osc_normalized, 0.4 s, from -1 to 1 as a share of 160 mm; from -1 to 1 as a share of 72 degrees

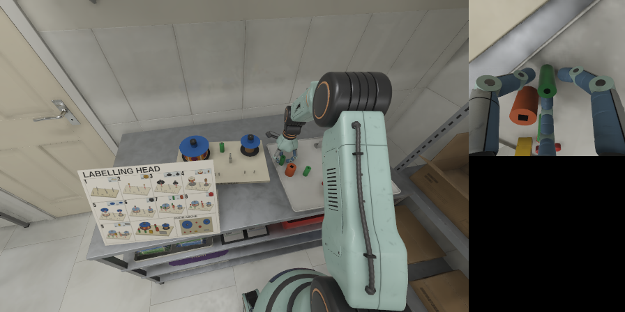R 546 -152 888, 0 -1 -100, 33 -94 0, 35, tips 0 -26 147, 22 12 147, -22 13 146. Base. Head -12 50. Camera 45 194 1564, 63 -14 -76, -21 -98 0

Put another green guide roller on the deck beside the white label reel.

[-0.003, 0.006, -0.035, 0.000, 0.000, 0.000, 0.54, 0.000, 0.011, 0.001, -0.016, -0.009, 0.000, 0.017, -0.009, -0.005, 0.000, 0.000, 0.000, 0.000, 0.000]
